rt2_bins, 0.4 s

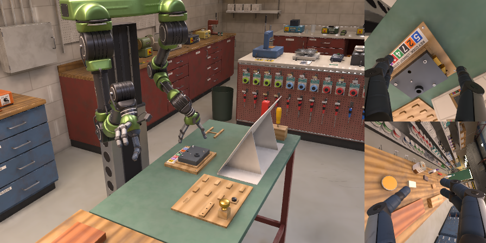R 500 -395 1260, 69 -62 -38, 0 -52 85, 60, tips 0 -39 145, 12 38 146, -12 38 146. L 158 266 965, 0 0 -100, 49 87 0, 126, tips 0 74 146, 12 -71 147, -12 -74 147. Base. Camera 1337 -963 1760, -66 65 -38, 71 71 -3

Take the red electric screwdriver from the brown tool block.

0 128 128 128 128 128 128 133 128 128 128 128 128 128 128 128 128 159 139 138 133 128 148 56 128 114 128 128 144 128 128 142 128 128 128 128
